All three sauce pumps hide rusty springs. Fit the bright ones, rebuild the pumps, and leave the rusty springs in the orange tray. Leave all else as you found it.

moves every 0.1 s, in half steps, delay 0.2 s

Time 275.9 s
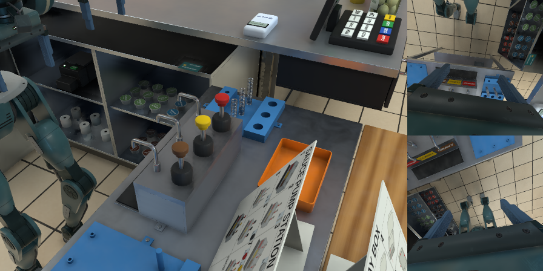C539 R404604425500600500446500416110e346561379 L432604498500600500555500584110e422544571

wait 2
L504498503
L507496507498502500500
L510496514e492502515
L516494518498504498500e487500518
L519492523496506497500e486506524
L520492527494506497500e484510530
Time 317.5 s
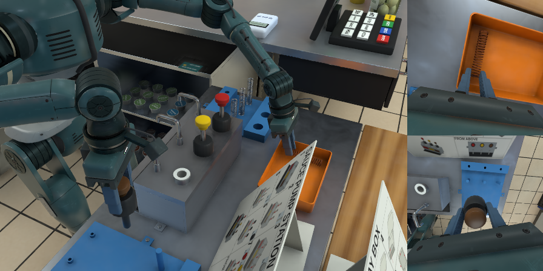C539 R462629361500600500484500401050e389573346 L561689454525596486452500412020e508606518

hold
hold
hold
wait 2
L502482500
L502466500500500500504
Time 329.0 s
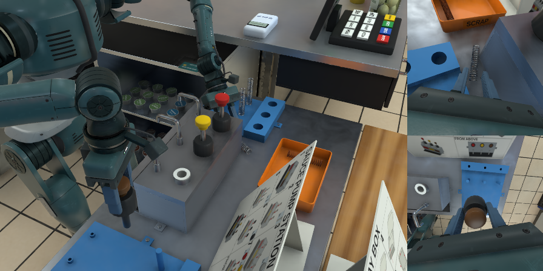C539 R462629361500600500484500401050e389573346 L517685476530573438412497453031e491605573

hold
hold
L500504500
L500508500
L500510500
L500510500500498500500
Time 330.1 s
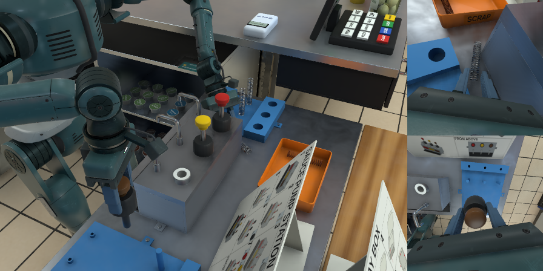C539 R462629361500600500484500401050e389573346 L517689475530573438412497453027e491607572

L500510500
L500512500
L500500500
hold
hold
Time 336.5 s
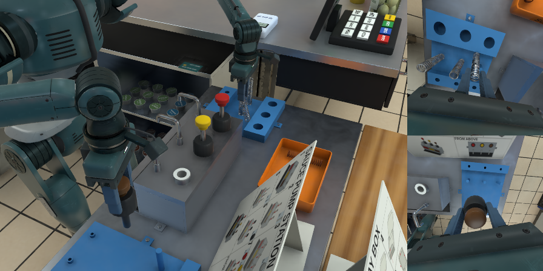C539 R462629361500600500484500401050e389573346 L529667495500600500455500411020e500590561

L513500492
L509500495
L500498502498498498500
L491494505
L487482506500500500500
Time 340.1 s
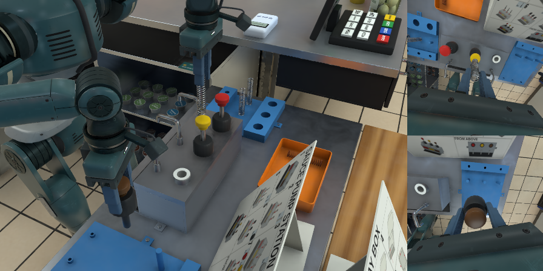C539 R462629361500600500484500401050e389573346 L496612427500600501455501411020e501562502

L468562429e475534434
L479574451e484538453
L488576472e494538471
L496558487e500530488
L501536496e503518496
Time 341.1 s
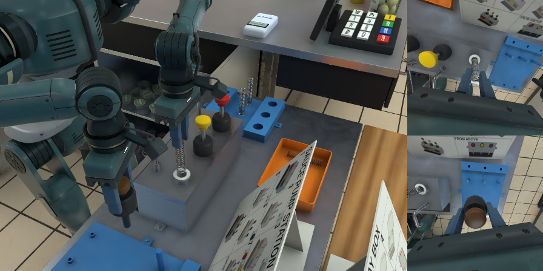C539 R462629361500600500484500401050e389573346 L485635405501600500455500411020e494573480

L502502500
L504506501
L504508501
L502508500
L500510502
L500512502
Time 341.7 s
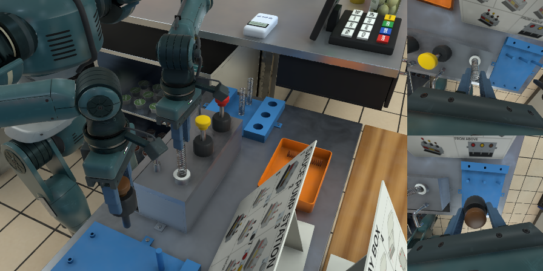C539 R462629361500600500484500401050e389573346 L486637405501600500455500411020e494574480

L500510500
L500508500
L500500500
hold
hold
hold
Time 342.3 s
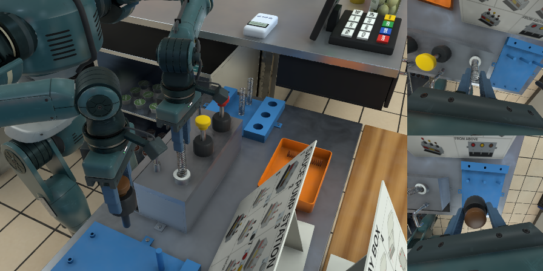C539 R462629361500600500484500401050e389573346 L486638405501600500455500411020e495575480

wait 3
L498498500500498502500
L498500500
L498506500
L500508500
L500508500
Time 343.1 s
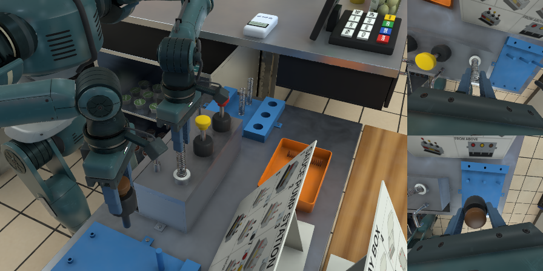C539 R462629361500600500484500401050e389573346 L486638405500600500456500410020e495575480

L500506500
hold
hold
L500500500
hold
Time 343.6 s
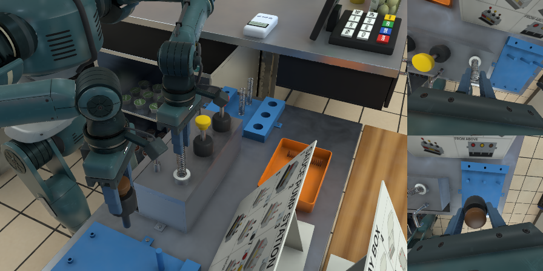C539 R462629361500600500484500401050e389573346 L486640405500600500456500410020e495576480

L500506500
L500518500
L500534500
L500550502
L500558500
L500558500e497524490
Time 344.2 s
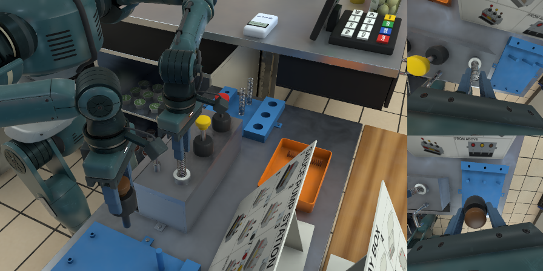C539 R462629361500600500484500401050e389573346 L486647405500600500456500410020e495581480

L500550500e499520496
L500536500500500500500
L500520500500500500514
L500508500
hold
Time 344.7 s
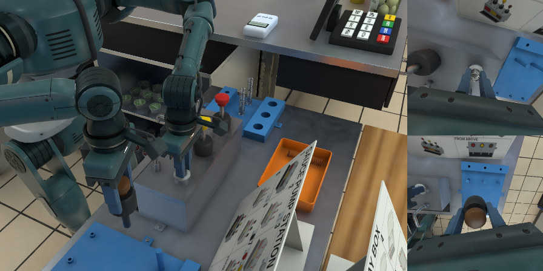C539 R462629361500600500484500401050e389573346 L486659405500600500456500410020e495586478

L500500500
hold
hold
hold
hold
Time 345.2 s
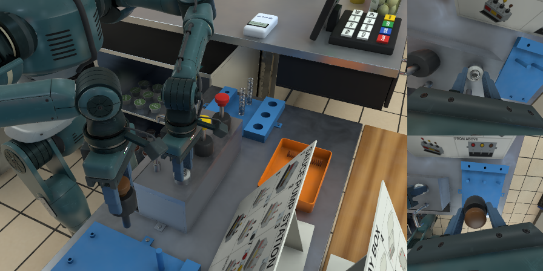C539 R462629361500600500484500401050e389573346 L486659405500600500455500410034e495587478

L500482500
R502500502 L500460502
R505500511500498500500 L505430511
R513502526500494500500 L511412522e511446526
R525504550500488500500 L520412543
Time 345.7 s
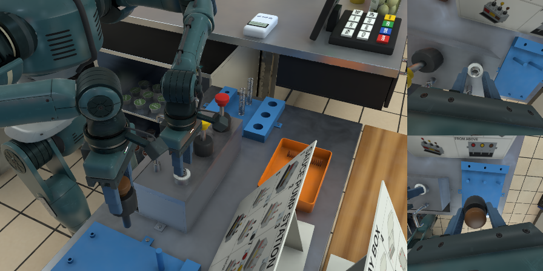C539 R462629362500600500485500401050e389573346 L486650406500600500455500410034e496582480

R535508569500484500500 L530424563
R541510581500480500500 L539446580
R544510587500480500500e570488522 L544466591e532476591
R546510589500480500500e573486528 L547482597e527482597
R544510589500478500500e574490533 L549492600e523492598
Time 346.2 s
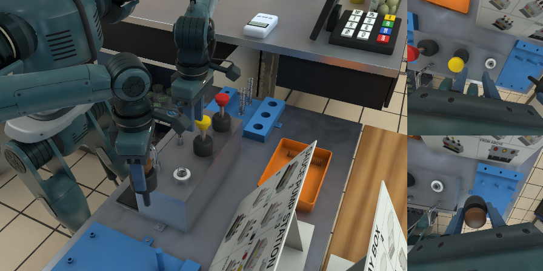C539 R472632381500600499500499400050e404571350 L495632424500600500456499410034e503571499

R541510584500480498500e570496534 L547498597e517502597
R538510576500482498500e562498535 L547500597e511504596
R532506563502486500500 L549502600e503504595
R522504545502490500500 L547502599
R513514526500492500500 L547500599500500498500
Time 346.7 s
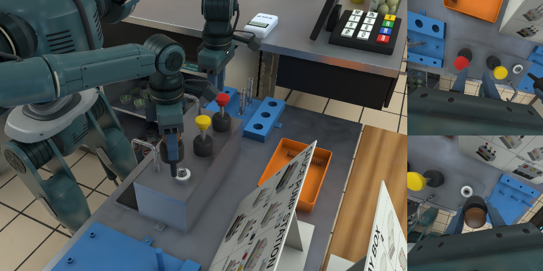C539 R482634403500600500518500402050e423570359 L508631452499600500456499410034e507571527

R505524511 L545500597
R502534502 L542500589e481506578
R500544500 L538502578
R500548498 L526500556
R500550498 L517502535502500500500
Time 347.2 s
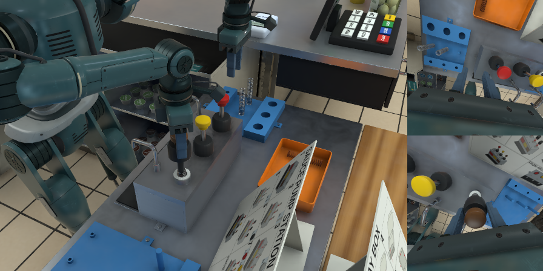C539 R484641406500600500521500402050e426572361 L519631475500600499456499410034e504573547

R500548498 L508500515
R498546500
R498538500 L500500500
R500528500
R500516500
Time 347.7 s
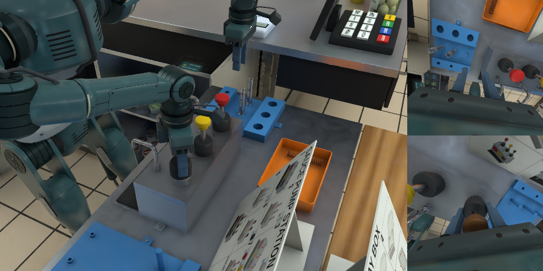C539 R484655406500600500521500402050e428580361 L522631482500600500456500410034e502575554

hold
R496510501500500500490
hold
hold
hold
hold
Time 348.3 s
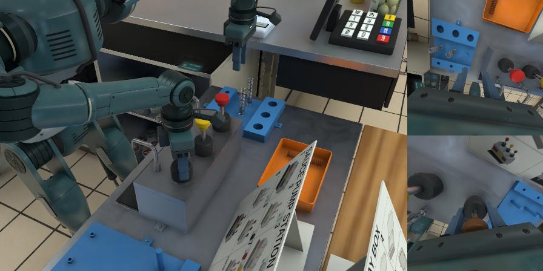C539 R484655406501600500521500402050e428580361 L522632482500600500456500410034e502575554

R496510501500546500500e502494502
R496512501500592500500
R496512501500608500500
R496512501500610498500
R498512502500610498500e502496502
R498510502500610498500e502494502
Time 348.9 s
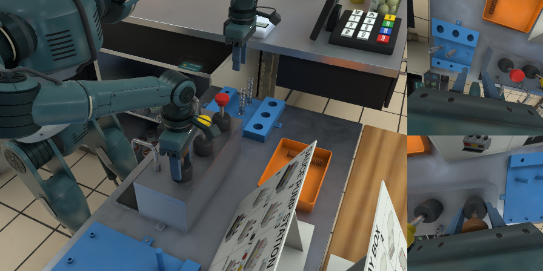C539 R484655406500600500457499410050e429579362 L522632482500600500456500410034e502575554

R498510502500612498500e500498500
R498510502500610498500e500498500
R498510502501608496500e502498502
R498510502501610496500e498494500
R498510502501610496500e498494500
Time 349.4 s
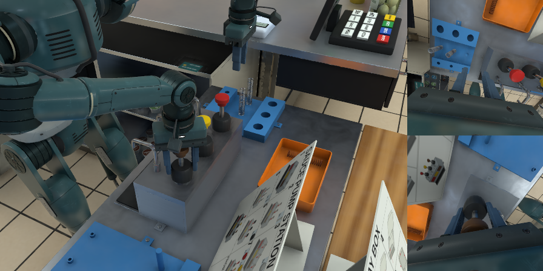C539 R484656406499600499400499502050e429577362 L522632482500600500456500410034e502575554

R498510502501610496500e498494500
R498510502499610494500
R498510502499610494500
R498510502499610496500
R498510502499610496500e501490504
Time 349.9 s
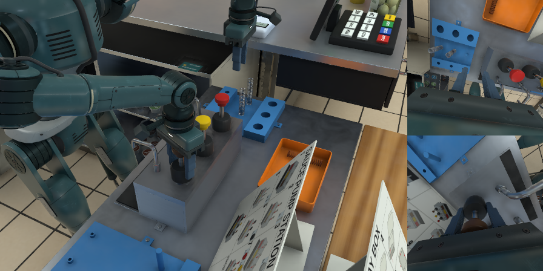C539 R484656406499600500443499582050e430575363 L522632482500600500456500410034e502575554

R498510500499610496500
R498510500496610497500
R498510500498610498500
R498510500498610498500
R498510500498610498500e509486511
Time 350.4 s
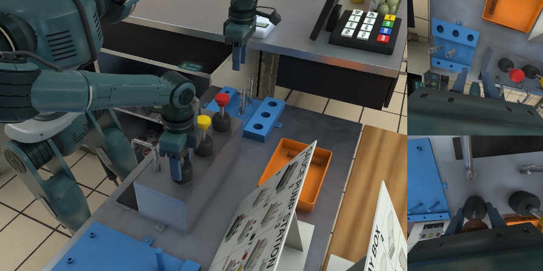C539 R484656406500600501551499586050e429573364 L522631482500600500456500410034e502575554

R498510500498606498500
R498510500498588498500
R498510500500558500510
R498510500500510500500
R500506500498464500500
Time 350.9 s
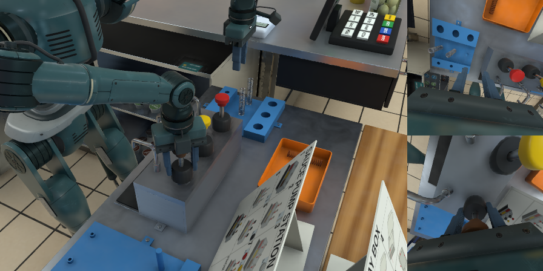C539 R484657406499600500598501518053e430570365 L522632482500600500456500410034e502575554

R500498500498426500500
R500498500500402500500
R500500500500394502500e499508496
R500500500500392502500
R500500500500392502500
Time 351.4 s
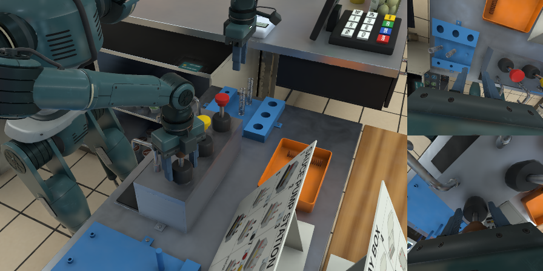C539 R484657406500600500571500570060e430572364 L522631482500600500456500410034e502575554

R500502500500392502500
R500500500500390502500e498506498
R500500500500390502500
R500498500500392502500
R500498500500392502500
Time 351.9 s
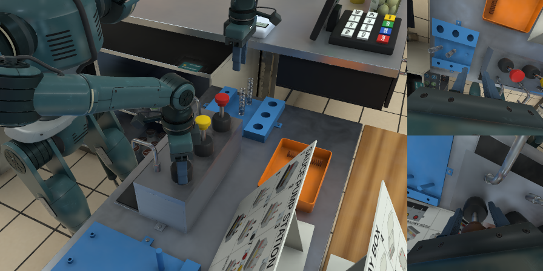C539 R484657406500600499465500594060e430575363 L522632482500600500456500410034e502575554

R500500500500392502500e498502498
R500500500500390502500
R500500502500390502500
R500500500502392502500
R500500500500392502500
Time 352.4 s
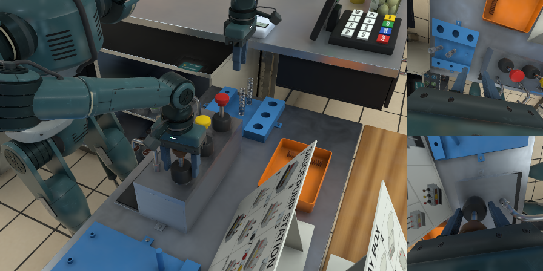C539 R484657406500600499401500517060e429577362 L522632482500600500456500410034e502575554

R500500500500392502500
R500500500500390502500e500500500
R500498500500390502500
R500498500500392502500
R500500500500396502500
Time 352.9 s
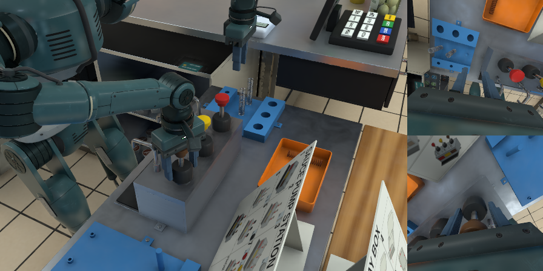C539 R484657406500600500436500423060e429579362 L522631481500600500456500410034e502575554

R500500500500414502500
R500500500500442500483
R500500500500490500500
R500500500500538500500e502494502
R500500502500576500500
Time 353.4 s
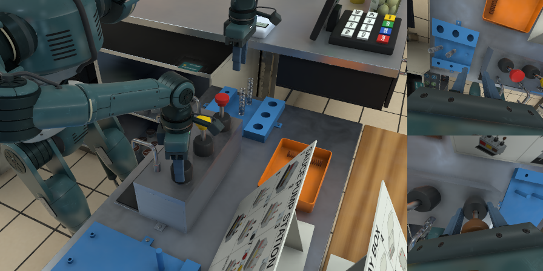C539 R484656406500600500492500400052e429580361 L522632481500600500456500410034e502575554

R500500500500598498500
R500500500500606498500e498492500
R500500500500608498500
R500500500500608498500
R500500500501610496500e500490502
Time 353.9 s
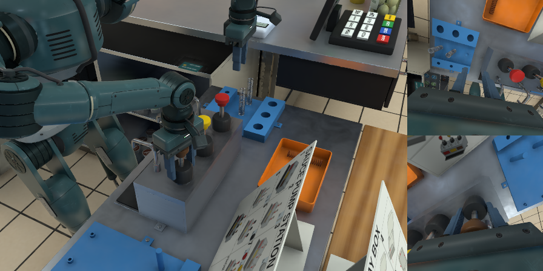C539 R484657406499600499418499443051e429579362 L522632482500600500456500410034e502575554

R498500500501608496500
R498500500499608496500
R498500500499610496500
R498500500499610496500e500490502
R496500499499608496500
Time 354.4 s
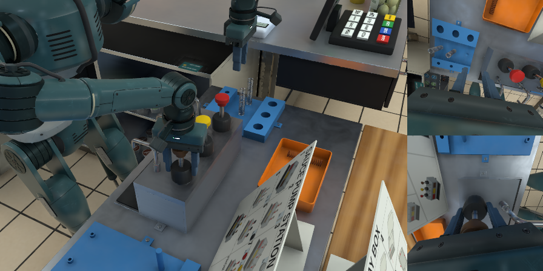C539 R484657406499600500410499543051e430577363 L523632481500600500456500410034e502575554

R496500499499608496500
R496500499499610496500e499482504
R496500499496610497500
R496500499496608499500
R496498501498608500500
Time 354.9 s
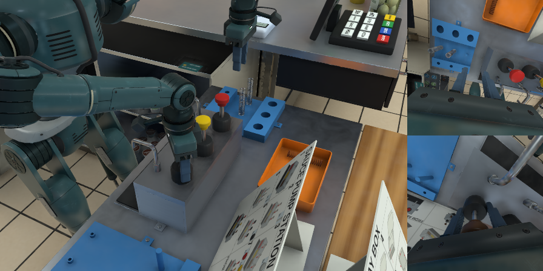C539 R485657406500600501492499600051e430574363 L522632481500600500456500410034e502575554

R496498501498610500500
R496498501498610500500
R496498501498608498500e503480508
R496498501498608498500
R497498504500608498500
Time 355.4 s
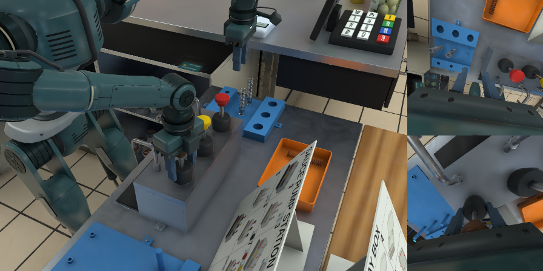C539 R484657406500600500576500565051e430573364 L522632481500600500456500410034e502575554

R497498504500600498500
R497498504500562498500
R497498504500522498500
hold
hold
